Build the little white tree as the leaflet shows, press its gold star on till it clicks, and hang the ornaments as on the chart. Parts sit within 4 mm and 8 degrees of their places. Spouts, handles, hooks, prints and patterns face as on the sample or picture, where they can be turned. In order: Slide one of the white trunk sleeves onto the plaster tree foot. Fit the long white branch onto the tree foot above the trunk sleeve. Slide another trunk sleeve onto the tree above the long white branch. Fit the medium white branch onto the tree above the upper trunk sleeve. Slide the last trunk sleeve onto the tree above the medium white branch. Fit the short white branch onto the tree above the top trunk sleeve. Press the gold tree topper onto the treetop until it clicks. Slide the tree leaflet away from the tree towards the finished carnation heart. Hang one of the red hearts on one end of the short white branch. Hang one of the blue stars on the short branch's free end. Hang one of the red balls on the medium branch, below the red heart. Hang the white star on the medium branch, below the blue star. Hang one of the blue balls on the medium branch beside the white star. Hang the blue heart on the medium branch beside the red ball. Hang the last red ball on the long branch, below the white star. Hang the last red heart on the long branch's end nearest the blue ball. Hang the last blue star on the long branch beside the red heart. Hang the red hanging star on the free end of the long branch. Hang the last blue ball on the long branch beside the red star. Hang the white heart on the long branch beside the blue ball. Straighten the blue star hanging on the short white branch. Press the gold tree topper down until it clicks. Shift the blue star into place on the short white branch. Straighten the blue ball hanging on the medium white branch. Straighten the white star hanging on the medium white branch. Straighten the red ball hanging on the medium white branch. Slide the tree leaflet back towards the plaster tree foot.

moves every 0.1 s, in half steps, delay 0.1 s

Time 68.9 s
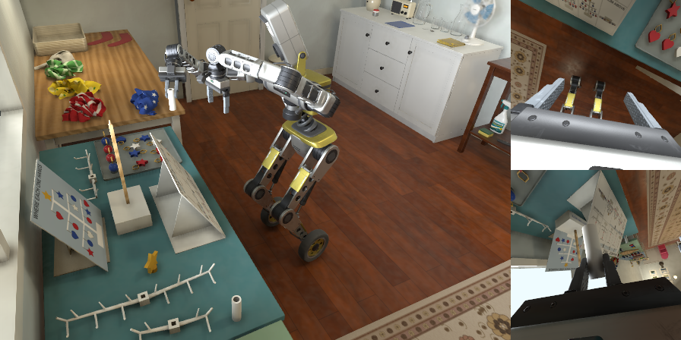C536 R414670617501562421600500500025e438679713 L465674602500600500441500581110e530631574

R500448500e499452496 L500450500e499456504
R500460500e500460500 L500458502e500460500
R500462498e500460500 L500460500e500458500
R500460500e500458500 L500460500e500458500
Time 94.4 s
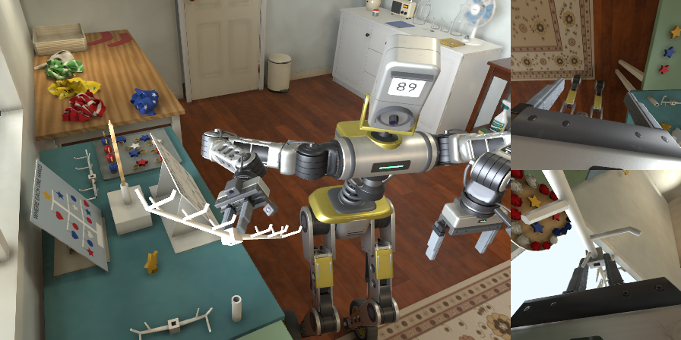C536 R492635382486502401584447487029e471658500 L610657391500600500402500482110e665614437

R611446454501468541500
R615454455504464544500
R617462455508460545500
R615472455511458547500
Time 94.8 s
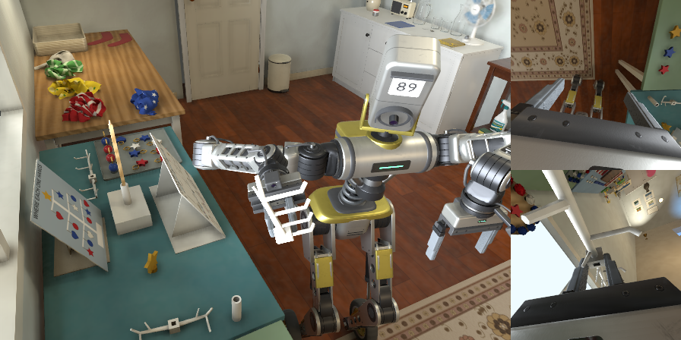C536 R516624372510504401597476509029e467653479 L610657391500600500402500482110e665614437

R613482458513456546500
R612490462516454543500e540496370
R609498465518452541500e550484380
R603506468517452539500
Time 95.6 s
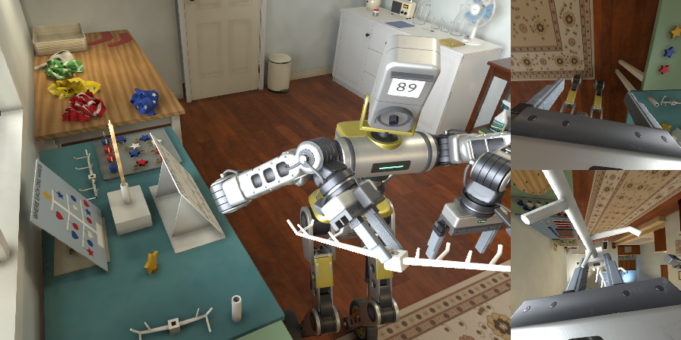C536 R561624357557549434568517571029e486647428 L610657391500600500402500482110e665614437

R579528478523454528500
R573528479525456527500
R566528483524458523500
R558526485523462519500
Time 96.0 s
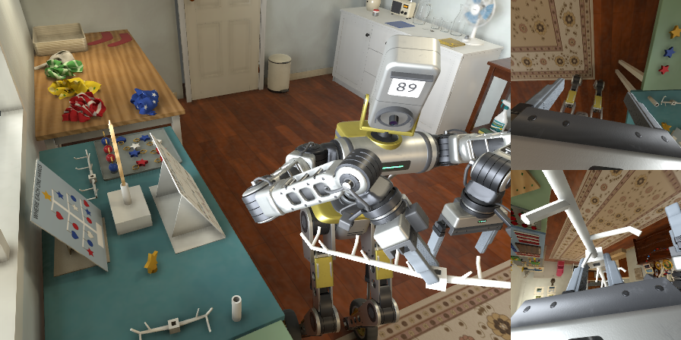C536 R578629353562571466536513592029e506641413 L610657391500600500402500482110e665614437

R548524485520468516500
R539520489517474512500
R527514492512482508500
R515510494507490505500
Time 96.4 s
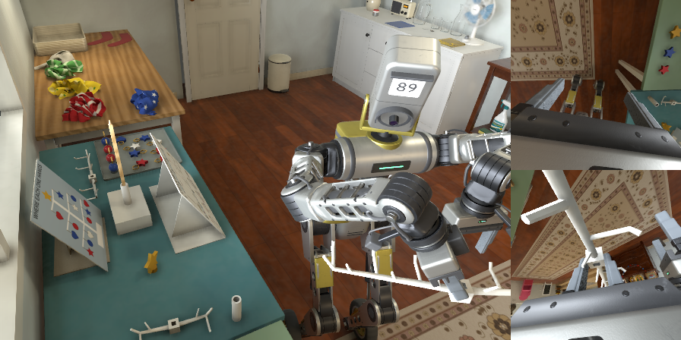C536 R588634350559580491512502599029e528633408 L611657391500600500402500482110e665614437

R505504497503496503500
hold
hold
hold
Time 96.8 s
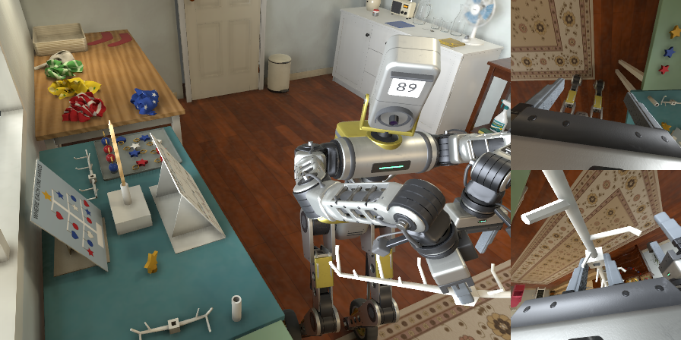C536 R589635350557582495509500600029e534631407 L611657391500600500402500482110e665614437

B497500504
B491500514
B481500528
R503498503 L503498503 B471499542
B463498555
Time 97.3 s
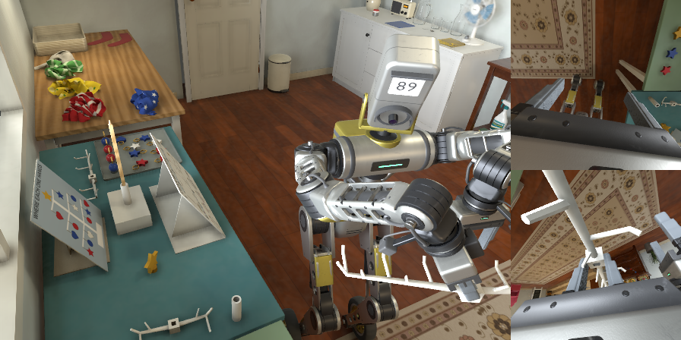C536 R594636353558582497505500600029e537631409 L614657395500600500402500478110e667614443

R503498504 B457497565
B453497571
R502498502 L500500502 B451497574
B451497573
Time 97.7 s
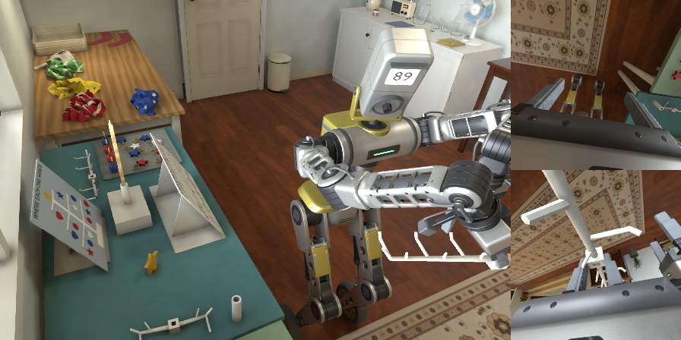C536 R617636373557582508487500599029e550631417 L629657418500600500408500461110e671614475

L500500500 B453497569
B458497562
B465498553
B473499541
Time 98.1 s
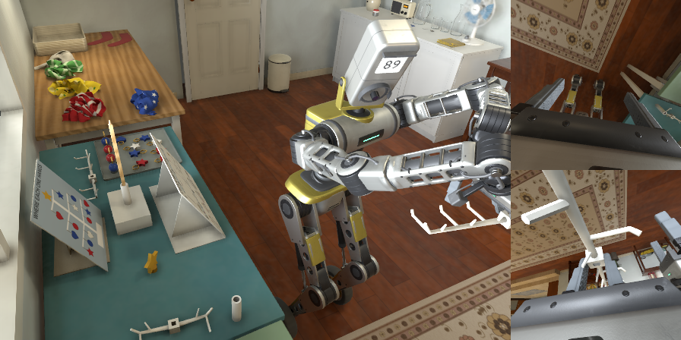C536 R637635400554582519467500594029e563631429 L639657446500600500418500443110e669614511

R499502496 B483499527
R497502495 L499500498 B493500512
R495502494 L497500495 B496500498
L499502496 B491500487
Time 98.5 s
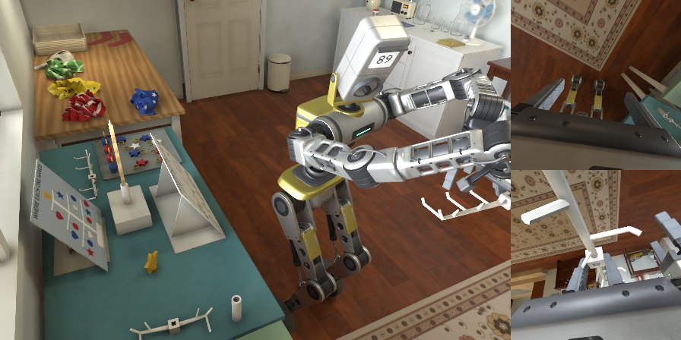C536 R643635412552582524459500591029e567631434 L642657459500600500424500436110e666614525

B481500478
R495494503 B472501470
B464502461
L498498500 B458502453
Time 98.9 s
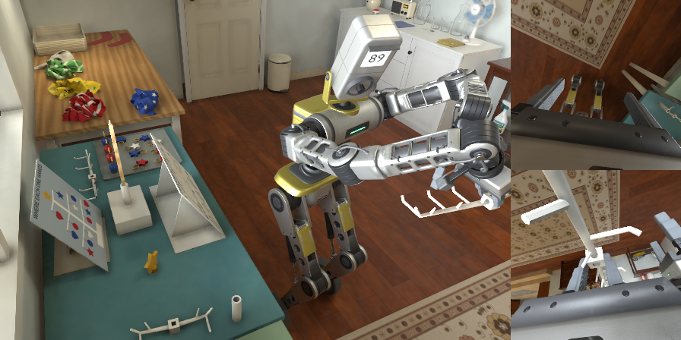C536 R631635413554582521464500593029e556631440 L632657459500600500420500440110e660614525

R498500502 B451502446
R496500501 B445503440
R496498501 B440503434
B437504428
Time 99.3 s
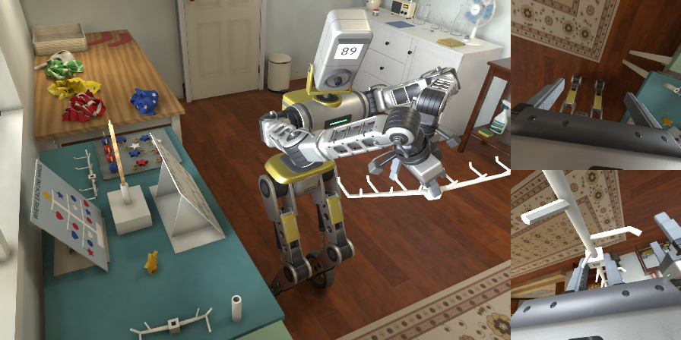C536 R598636422556582512479500598029e528631461 L606657468500600500411500454110e644614528

L498500502 B434505424
B431505422
L500500502 B429505421
B428505419
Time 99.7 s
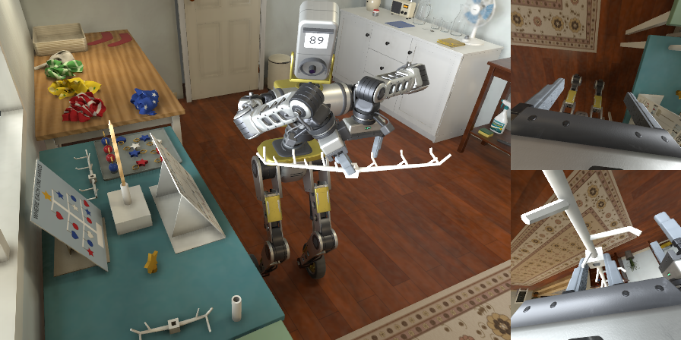C536 R554635444558582499501500600029e495631497 L572657486500600500403500474110e623614536

B428506419
B430506421
B432505424
R502500499 B435504428
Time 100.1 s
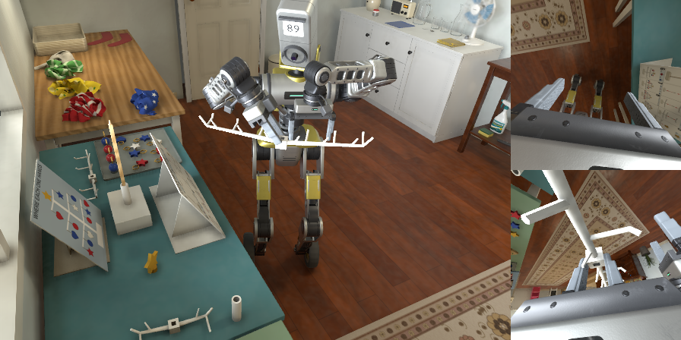C536 R514635477556582486525500597029e469631543 L542657514500600500400500498110e603614551

B439504432
B445503437
R503500498 B451503443
B457502451
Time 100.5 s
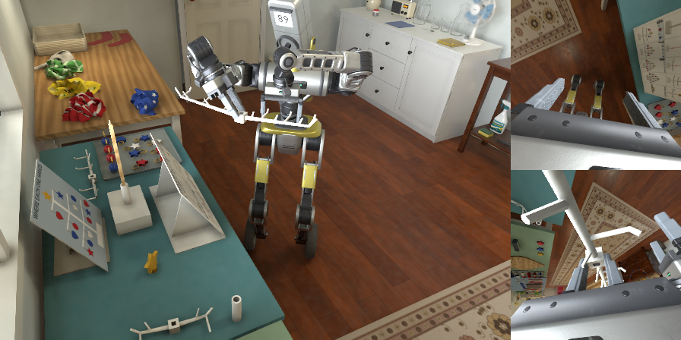C536 R487635513552582474545500590029e456631586 L522657543500600500402500519110e589614566

B463501459
L503500498 B470501467
R502502499 B478501476
R503502497 B487500485
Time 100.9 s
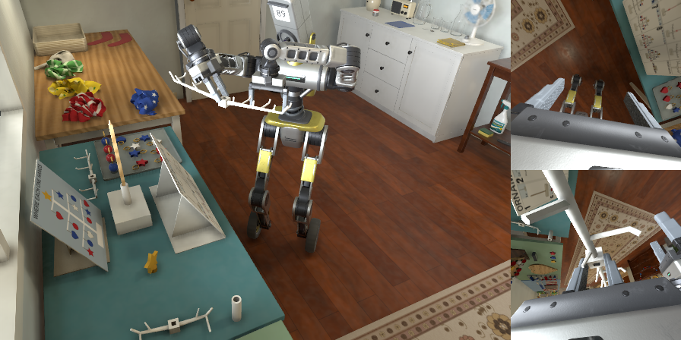C536 R474635538548582468556500583029e453631614 L513657563500600500405500531110e582614577

R503502494 B496500493
L500502497 B506500493
B517499484
B529499471
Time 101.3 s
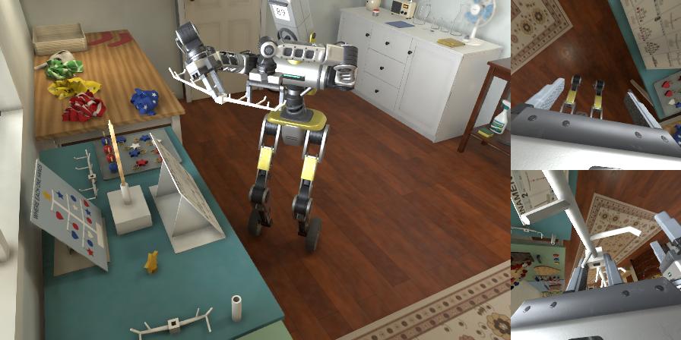C536 R471635542547582466558500581029e453631619 L510657567500600500406500534110e580614579

R494502500 B540498459
R494502500 L496502499 B549498450
B557497443
L497500500 B562497438
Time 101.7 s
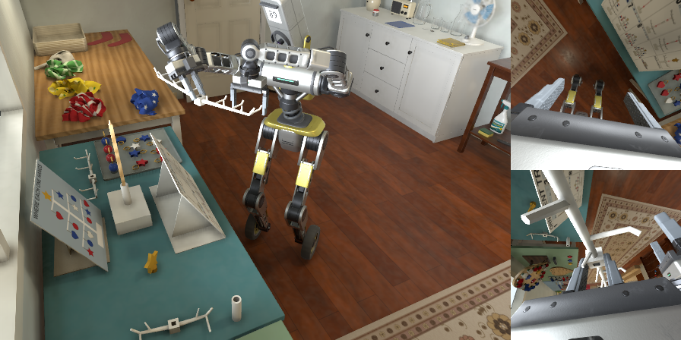C536 R451635537543582461567500574029e441631616 L493657557500600500411500545110e564614561

B566496434
B566496433
B564496435
B560496440
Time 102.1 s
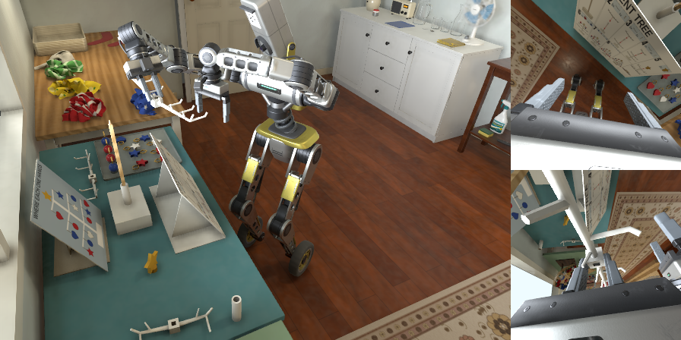C536 R416635534535582454580500560029e421631613 L460657545500600500421500561110e531614536

B554497446
B546498454
B535499463
B524499475
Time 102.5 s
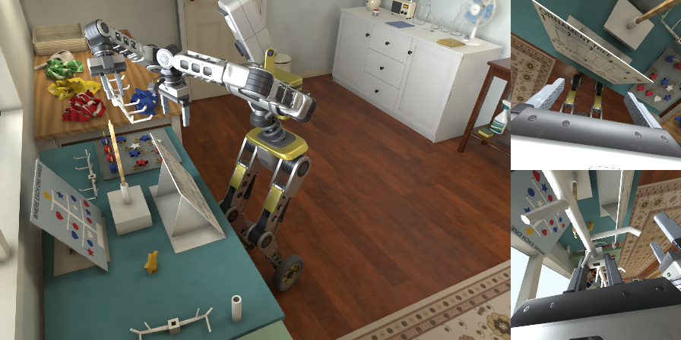C536 R385636536527582449589500546029e404631614 L431657540500600500432500573110e499614520

R504496501 L504498501 B512500487
R504496499 L504498499
R505498497
hold
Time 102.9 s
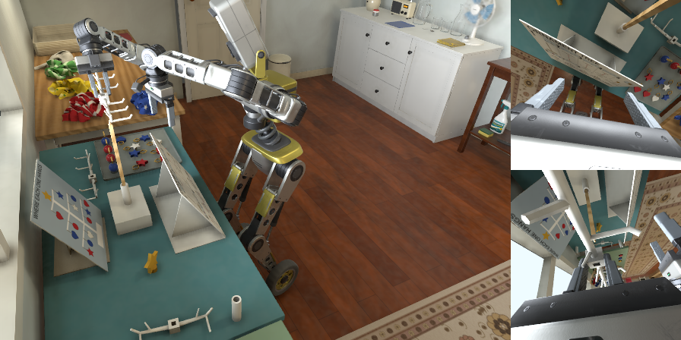C536 R376635538524582448591500542029e399631615 L423657540500600500436500576110e490614516

hold
hold
hold
R501500498
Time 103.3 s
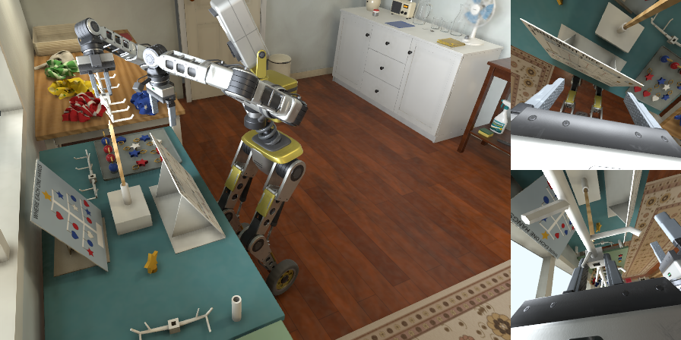C536 R377635538524582448591500542029e399631615 L423657540500600500435500576110e490614516

R502504492
R505510483
R510518474500498500500
R511526470
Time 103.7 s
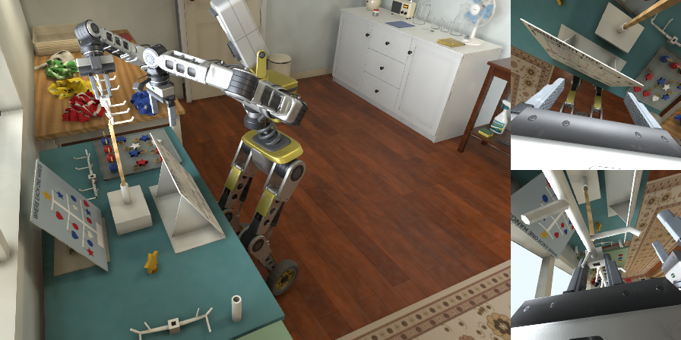C536 R378637536524582448591500542029e400632614 L423657540500600500435500576110e490614516

R508524475
R505520483
hold
R501502498
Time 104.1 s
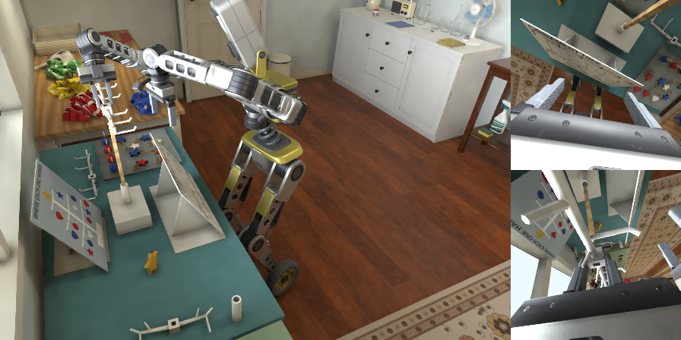C536 R380642531525582448591500542029e400634611 L423657540500600500435500576110e490614516

hold
hold
R500506500
R500512500
